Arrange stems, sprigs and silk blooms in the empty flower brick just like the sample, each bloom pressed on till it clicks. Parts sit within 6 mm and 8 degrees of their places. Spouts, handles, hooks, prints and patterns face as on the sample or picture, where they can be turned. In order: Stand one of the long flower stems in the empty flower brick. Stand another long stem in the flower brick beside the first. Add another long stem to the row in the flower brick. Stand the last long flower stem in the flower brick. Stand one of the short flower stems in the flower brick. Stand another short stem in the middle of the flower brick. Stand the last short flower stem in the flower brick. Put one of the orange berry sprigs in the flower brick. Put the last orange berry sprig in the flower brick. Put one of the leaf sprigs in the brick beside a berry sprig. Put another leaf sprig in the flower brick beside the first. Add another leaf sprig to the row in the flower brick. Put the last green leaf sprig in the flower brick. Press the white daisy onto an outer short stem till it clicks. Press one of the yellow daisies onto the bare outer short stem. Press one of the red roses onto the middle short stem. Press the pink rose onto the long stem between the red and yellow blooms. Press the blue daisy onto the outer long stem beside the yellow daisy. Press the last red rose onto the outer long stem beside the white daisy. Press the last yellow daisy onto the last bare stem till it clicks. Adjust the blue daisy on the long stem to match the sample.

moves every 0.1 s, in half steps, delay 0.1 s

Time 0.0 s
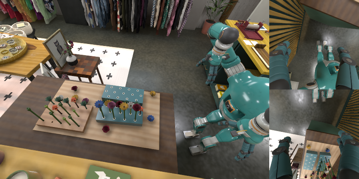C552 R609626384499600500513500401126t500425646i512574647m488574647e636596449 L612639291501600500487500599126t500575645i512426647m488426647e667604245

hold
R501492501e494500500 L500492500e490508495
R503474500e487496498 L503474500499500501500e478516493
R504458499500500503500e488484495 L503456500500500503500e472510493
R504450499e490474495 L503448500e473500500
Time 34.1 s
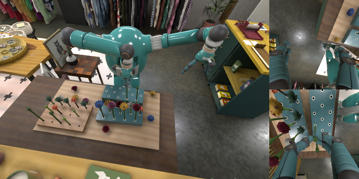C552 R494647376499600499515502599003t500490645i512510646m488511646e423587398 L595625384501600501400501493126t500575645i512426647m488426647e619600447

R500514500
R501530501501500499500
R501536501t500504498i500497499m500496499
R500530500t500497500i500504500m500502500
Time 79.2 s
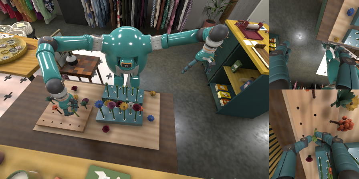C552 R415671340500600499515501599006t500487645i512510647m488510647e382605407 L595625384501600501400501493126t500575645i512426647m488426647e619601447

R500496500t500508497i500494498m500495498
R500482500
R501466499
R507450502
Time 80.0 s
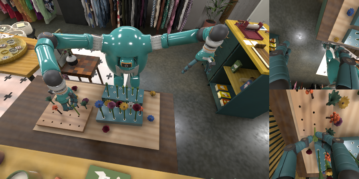C552 R419657341500600499515501599004t500489645i512511646m488510646e385599408 L595625384501600500400501493126t500575645i512426647m488426647e619600447

R576448545
R571454557
R563462570
R550476582e493476525
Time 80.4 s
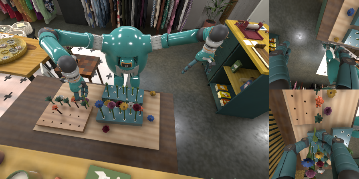C552 R434646350500600499515501599004t500489645i512511646m488510646e388593410 L595625384501600501400501493126t500575645i512426647m488426647e619600447

R541490590e484480530
R535502595e481486530
R533508597
R542516589
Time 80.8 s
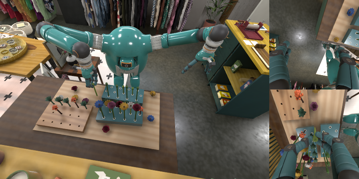C552 R445642371499600498515502599004t500489645i512511646m488510646e385589416 L595625384500600501400501493126t500575645i512426647m488426647e619600447

R558516577503500500500
R578518556
R589518536
R587524519e570476467
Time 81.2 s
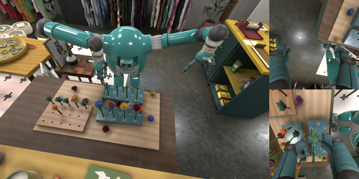C552 R455645387499600499515501599004t500489645i512511646m488510646e389586416 L595625384501600501400501493126t500575645i512426647m488426647e619600447

R575530508
R545530502
R518526500
R504514499
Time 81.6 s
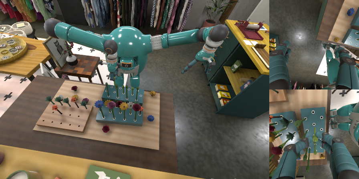C552 R473652391499600500515500599004t500489645i512511646m488510646e402582409 L596625384501600501400501493126t500575645i512426647m488426647e619600447

hold
hold
Rt500506498i500493497
hold
hold
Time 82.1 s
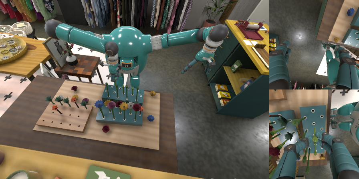C552 R474654391500600500515500599004t500489645i512511646m488510646e402583408 L595625384501600501400501493126t500575645i512426647m488426647e619600447

R490510501499500501500
R480520499500500503500
R483528499500500503500
R489530499500500503500
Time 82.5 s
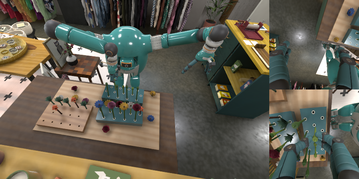C552 R473655391499600499515501599004t500489645i512510646m488509646e401584408 L596625384500600501400501493126t500575645i512426647m488426647e619600447

R494526500
R500520500
hold
hold
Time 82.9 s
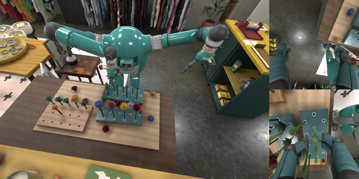C552 R471661390498600499515501599003t500489645i512510646m488509646e401586407 L595625384500600501400501493126t500575645i512426647m488426647e619600447

hold
R503486497
R509468498
R516464497
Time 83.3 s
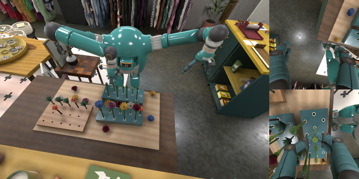C552 R471659390497600499515501599004t500489645i512510646m488509646e401585407 L595625384501600501400501493126t500575645i512426647m488426647e619601447

R519472497
R513484499
hold
R500498500
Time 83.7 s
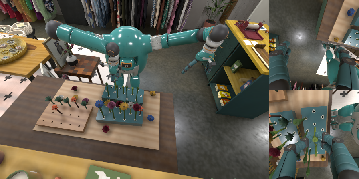C552 R474654390497600500515501599004t500489645i512510646m488509646e404583407 L596625384501600501400501493126t500575645i512426647m488426647e619600447

hold
hold
Rt500508497i500495498m500496499
hold
hold
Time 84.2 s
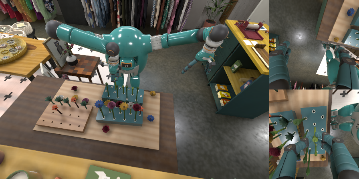C552 R474654390497600499515501599003t500489645i512510646m488509646e404583407 L595625384501600501400501493126t500575645i512426647m488426647e619600447

R490510501499500499500
R480520502499500496500
R481526503499500496500e477508507
R487530504e489506502
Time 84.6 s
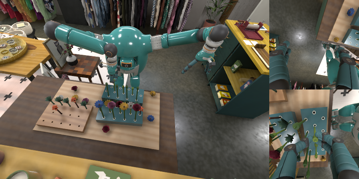C552 R471657390499600499515501599003t500489645i512510646m488510646e401584408 L595625384500600501400501493126t500575645i512426647m488426647e619600447

R494526503e494506497
R500520500
R500512500500500500500
hold
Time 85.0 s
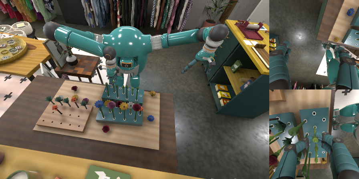C552 R471661390500600498515502599003t500489645i512510645m488509646e400586408 L596625384500600500400500493126t500575645i512426647m488426647e619600447

hold
hold
R501488499
R507468496
R516462497
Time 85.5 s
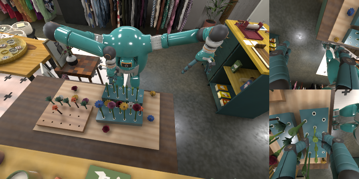C552 R471660390500600498515502599003t500489645i512510646m488510646e399585408 L595625384501600501400501493126t500575645i512426647m488426647e619601447

R520470498
R513484499
R504496499
hold
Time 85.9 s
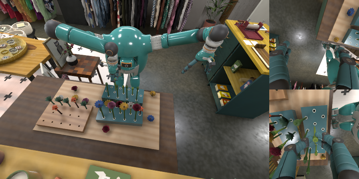C552 R474654390500600498515502599003t500489645i512510646m488510646e402583408 L595625384501600501400501493126t500575645i512426647m488426647e619600447

hold
hold
R489508502501500499500
R480518505502500496500
R481526503
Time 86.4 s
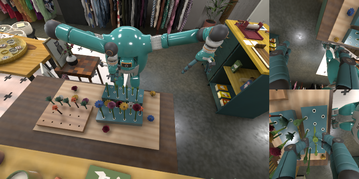C552 R474654390500600498515502599003t500489645i512510646m488510646e401584408 L595625384501600501400501493126t500575645i512426647m488426647e619600447

R489530502501500499500
R494526500
R500520500
R500510500
